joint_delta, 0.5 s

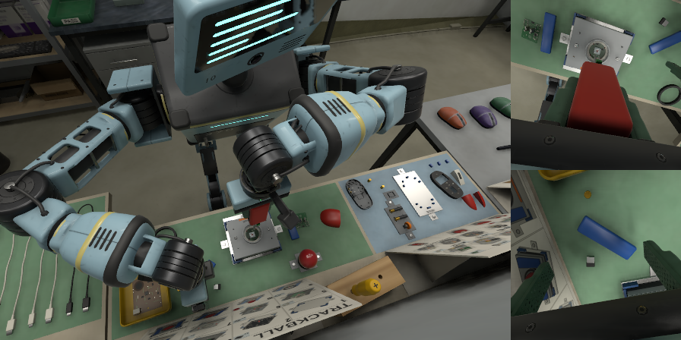R joints 138 40 -103 101 -80 84 -30, 528 -197 71, 0 0 -100, -100 1 0, 107. L joints 154 8 -94 88 122 -91 84, 444 -30 225, -2 -1 -100, 7 -100 1, 42. Torso joints 308. Base. Camera 639 -105 727, -50 17 -85, 29 96 3

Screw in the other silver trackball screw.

R500500500500500500501500 L493415510413497496462487 B500500500
